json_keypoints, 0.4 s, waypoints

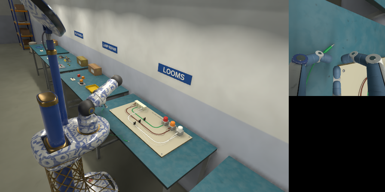R 416 437 58, 44 33 -83, 85 -44 28, 23, tips 0 -20 133, 16 9 132, -17 10 132. Base. Camera -325 -1015 1022, 59 66 -46, 77 -64 6
{"arm": {"points": [362.6, 397.6, 158.0, 397.5, 446.8, 52.0, 434.1, 427.6, 63.9], "thumb": [0.0, -20.0, 132.7], "index": [16.4, 9.4, 132.2], "middle": [-17.1, 9.8, 132.3]}, "base": [0.0, 0.0, 0.000]}

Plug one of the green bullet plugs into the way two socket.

{"arm": {"points": [334.1, 409.0, 129.5, 364.6, 459.6, 22.8, 402.4, 442.8, 34.3], "thumb": [0.0, -20.3, 133.2], "index": [16.2, 9.5, 132.3], "middle": [-17.5, 9.8, 132.5]}, "base": [0.1, 0.0, 0.000]}
